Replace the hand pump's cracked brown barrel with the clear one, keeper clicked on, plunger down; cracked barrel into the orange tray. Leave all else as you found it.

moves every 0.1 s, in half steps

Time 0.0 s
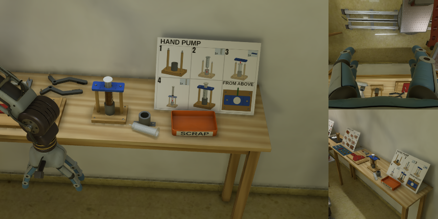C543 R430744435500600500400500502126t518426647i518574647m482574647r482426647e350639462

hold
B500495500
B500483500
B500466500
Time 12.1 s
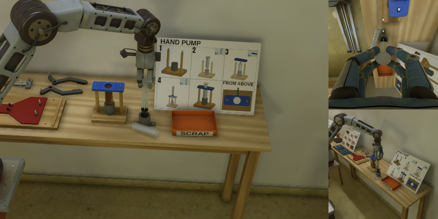C543 R490753557500600500504500600013t518486646i518514646m482515646r482486646e414662509

R500538500
R500534500
R500532500
R500534500
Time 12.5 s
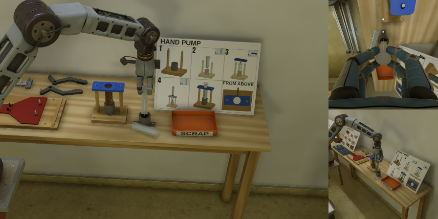C543 R490761557500600500504500600013t518486646i518514646m482515646r482486646e415663510

R500540500
R500544500
R500542500
R500534500
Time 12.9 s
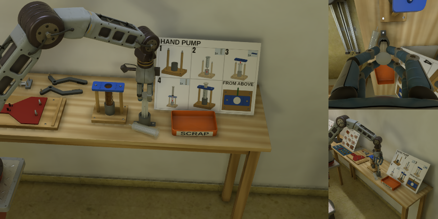C543 R490769557500600500504500600013t518486646i518514646m482515646r482486646e418666511

R500520500
hold
hold
hold
Rt500496500i500504500m500504500r500496500
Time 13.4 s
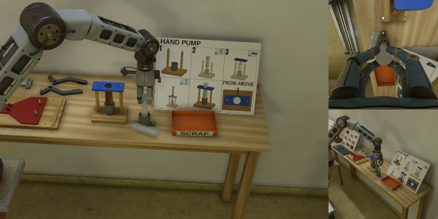C543 R490772557500600500504500600013t518485646i518515646m482515646r482485646e418667511

Rt500493500i500507500m500507500r500493500
Rt500490500i500510500m500510500r500490500
Rt500489500i500511500m500511500r500489500
Rt500490500i500510500m500510500r500490500
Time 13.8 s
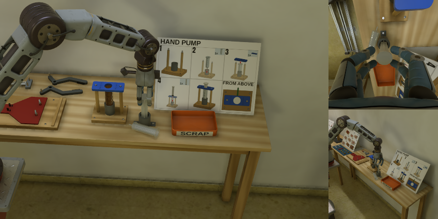C543 R490772557500600500504500600037t518473647i518526646m482526647r482474646e418667511

Rt500494500i500507500r500493500
hold
hold
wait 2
R500488500t500496500i500504500m500504500r500496500
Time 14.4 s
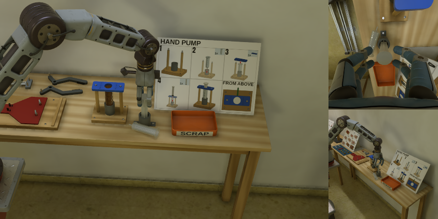C543 R490772557500600500504500600046t518469647i518531646m482531647r482469646e418667511

R500472500t500494500i500506500m500506500r500494500
R500450500
R497438503
R484436506
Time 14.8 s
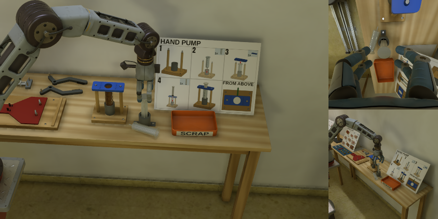C543 R490763557500600500504500600057t518463647i518536646m482536646r482464646e416664510

R467444511m500501500
R441464518
R418482525
R405496532
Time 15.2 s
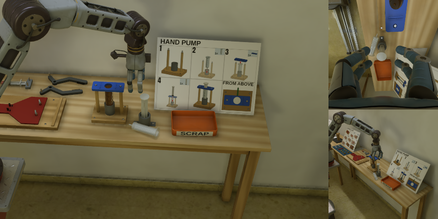C543 R479755560500600500504500600057t518463647i518537646m482537646r482464646e407657509

R402498531
R406504530
R415506528
R435518521
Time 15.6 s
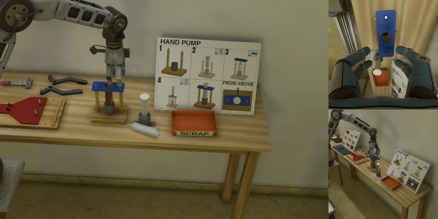C543 R460756566501600500504500600057t518463647i518537646m482537646r482464646e397651509

R457528512
R478538506
R490542504
R497540503
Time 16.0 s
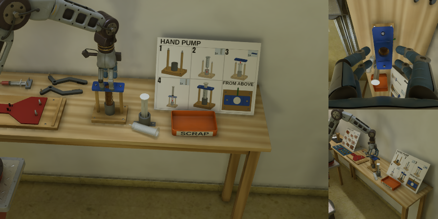C543 R454762568500600500504500600057t518463647i518537646m482537646r482464646e395652511

R499532501
R500520500
hold
hold
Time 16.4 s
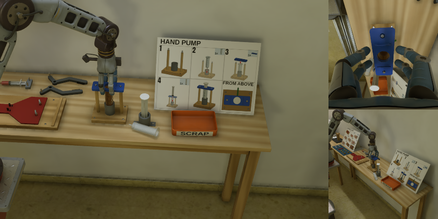C543 R454767568500600500504500600057t518463647i518537646m482537646r482464646e397653513

Rt500502500i500498500m500498500r500502500
Rt500505500i500495500m500495500r500505500
Rm500492500
Rt500505500i500495500m500495500r500505500
Rt500505500i500495500m500495500r500505500
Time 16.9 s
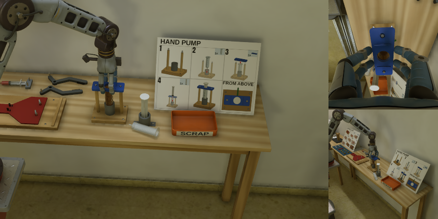C543 R454767568500600500504500600047t518469647i518531647m482532647r482469647e397653513

Rt500505500i500495500m500501500r500505500
Rt500506498i500491498m500490498r500509498
Rt500520493i500471490m500469489r500528490
Rt500533486i500454477m500453477r500544478
Rt500536483i500450472m500449472r500549473
Ri500451473m500450473r500548474
Rt500535484i500452474m500451474r500547475
Rr500546475
Rt500534485i500452475
hold
Rt500533485i500453475m500452475r500545476
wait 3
R500496500
hold
hold
R500490500
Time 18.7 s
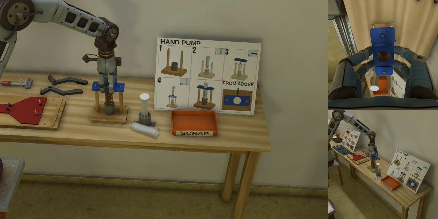C543 R454767568500600500504500600041t518472646i518529646m482529646r482472646e397653513

R500484500
R500478500
R499478501
R497466503
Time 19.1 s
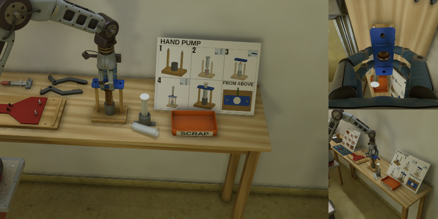C543 R454762568500600500504500600041t518472646i518529646m482529646r482472646e396652512

R495458510
R488466532
R478482560
R467496586
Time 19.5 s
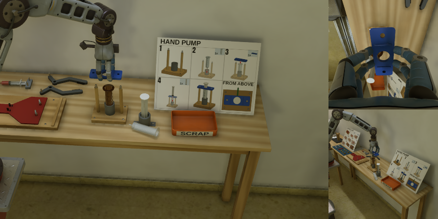C543 R451757576500600500504500600041t518472646i518529646m482529646r482472646e394652513

R462502601
R460518605
R465538596
R478572565
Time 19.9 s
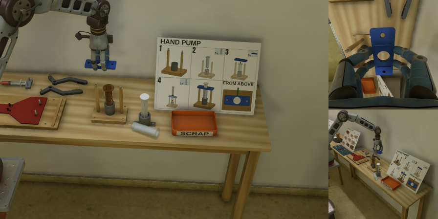C543 R443762596500600499504501600041t518472646i518529646m482529646r482472646e393658525

R490600533
R495616510
R499618501
R500612500
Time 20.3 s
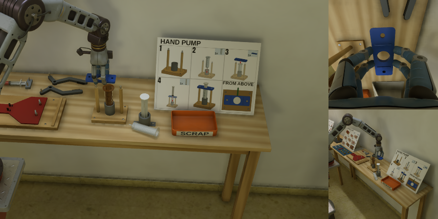C543 R443785599500600499504501600041t518472646i518529646m482529646r482472646e397667534

R501602499
R499578499
R499554499
R500534500
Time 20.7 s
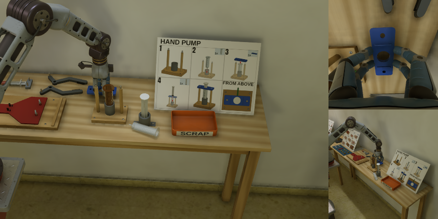C543 R442799599500600500504500600041t518472646i518529646m482529646r482472646e401675539

R500526500
R500522500
R500518500t500526491i500462484m500462484r500536485
R500512500t500509498i500486497m500486497r500513497
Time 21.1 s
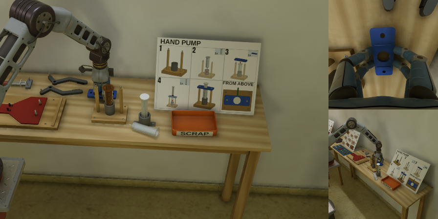C543 R442803599500600500504500600041t518472646i518529646m482529646r482472646e402677541

Rt500499500i500500501m500500501r500500501
Ri500501500m500501500r500499500
hold
Rt500500499i500501500m500500499
Rt500498500i500502500m500502500r500498500
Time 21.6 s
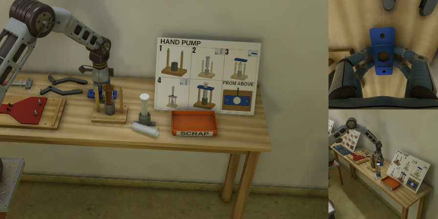C543 R442803599500600500504500600046t518469646i518531646m482532646r482470646e402677541

Rt500497500i500504500m500503500r500497500
Rm500503500r500496500
Rt500499500i500504500
Rm500502500r500497500
Ri500503500
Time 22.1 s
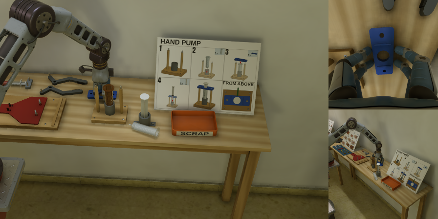C543 R442803599500600500504500600052t518467646i518535646m482535646r482467646e402677541

hold
hold
R500490500
R500474500i500500501
R500444500
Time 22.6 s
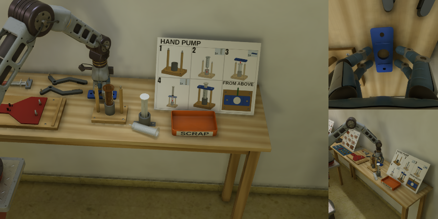C543 R442800599500600500504500600053t518467646i518536646m482535646r482466646e402676540

R500418500t500499500
R500396500t500499501i500499500r500499501
R500388500
R502382496
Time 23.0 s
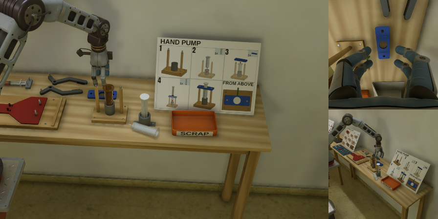C543 R442779599500600500504500600054t518466647i518535647m482535646r482465647e398667534

R503384489
R509396465
R515416438
R521446409t500499500
